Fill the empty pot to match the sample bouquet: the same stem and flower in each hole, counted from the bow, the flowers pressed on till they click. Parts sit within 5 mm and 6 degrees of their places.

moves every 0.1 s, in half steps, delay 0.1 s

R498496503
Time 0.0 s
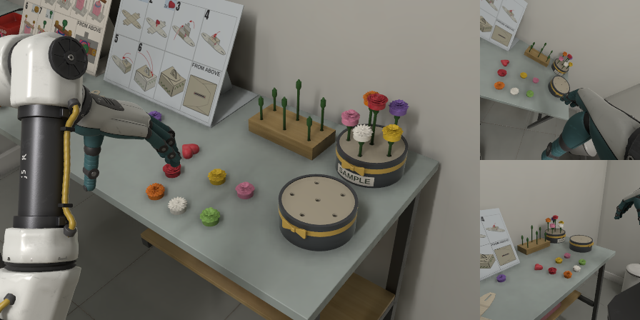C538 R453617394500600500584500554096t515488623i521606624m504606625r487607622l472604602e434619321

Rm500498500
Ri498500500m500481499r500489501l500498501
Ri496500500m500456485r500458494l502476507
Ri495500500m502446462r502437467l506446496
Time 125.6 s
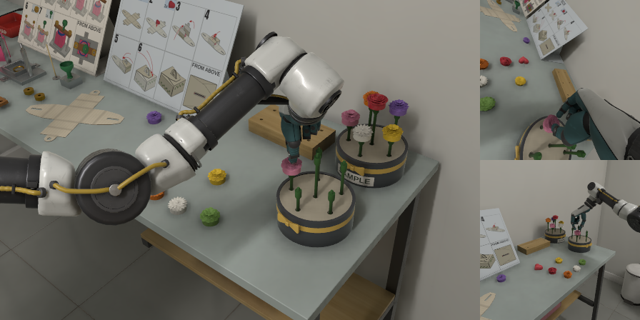C538 R516647438500600500496500600007t515531624i515563625m506544574r490540566l479539559e449613381

hold
R495500497
hold
R496502499
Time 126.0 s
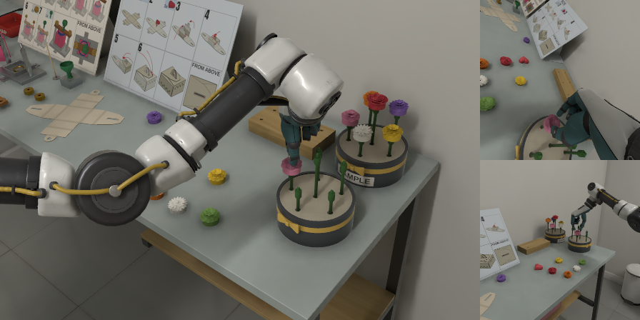C538 R516648438500600500496500600010t515529624i515565626m506543574r490540566l478539560e449614381

R496504499
R496506499
R495506497
R495508497
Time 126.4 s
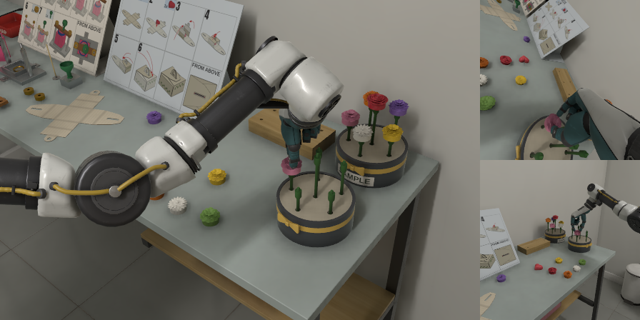C538 R516649438500600500496500600010t515529624i515565626m506543574r490540566l478539560e449614381

R495508497
R496496499
hold
hold
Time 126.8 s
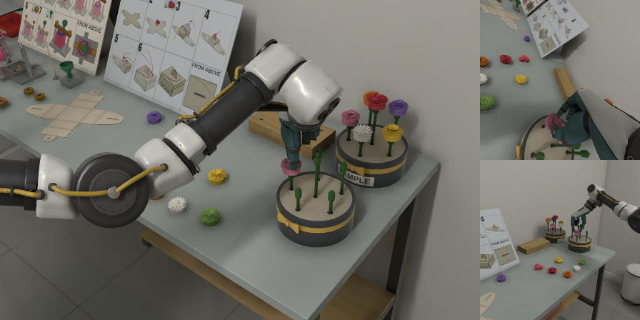C538 R516650438500600500496500600011t515529624i515565626m506543574r490540566l478539560e449614381

hold
R495496497
Rt501501500i500500499
hold
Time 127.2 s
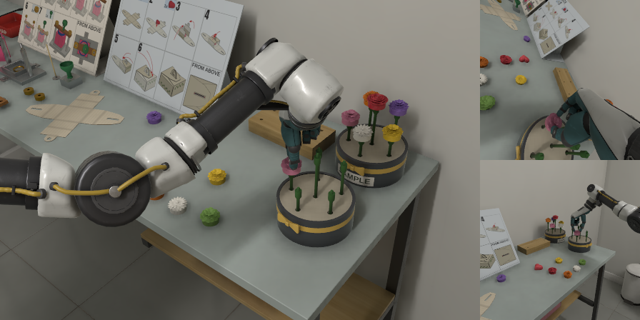C538 R516650438500600500496500600011t515528624i515565626m506543574r490540566l478539560e449614381

hold
R494494498t501508498i501492498m500500499r500500499l500500499
R495490497m500500498r500500498l500500498
R495488497i501494499m500500497
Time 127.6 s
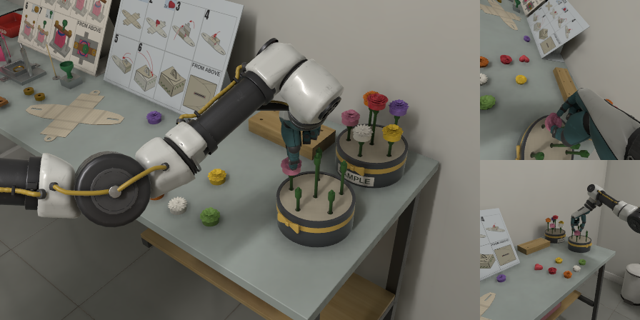C538 R516650438500600500496500600009t515530624i515564625m506543574r490540566l478539559e449614381

R497488498t500504499r500500498
Rl501500499
Ri500498500
R494498498t500502500i500497500m500500499r500501499
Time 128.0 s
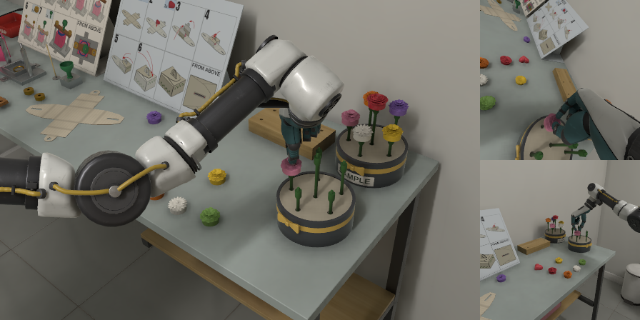C538 R516649438500600500496500600000t516536623i516558624m507543571r490540563l478539558e449614381

R494500498t499495502i499504502m500500503r500500503l500500502
R497500498t500508498i501494498m500500502r500500501l500500501
R497500498t502517494i503485494m500500498r500500498l500501498
Rt501515495i502486494
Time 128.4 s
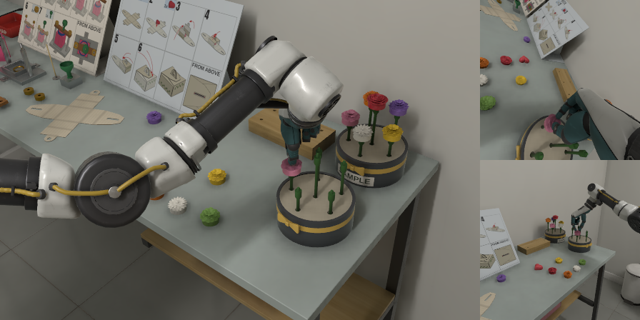C538 R516649438500600500496500600000t516536623i516558624m507543573r490540565l479539558e449614381

R497498498t501506498i501494498m500500497r500500497
Rt500502500i500497500m500500497r500500497l500501498
R496498499t501503499i501496499m500500497l500501498
Rt501505498i501495498m500500497r500501497l500501498
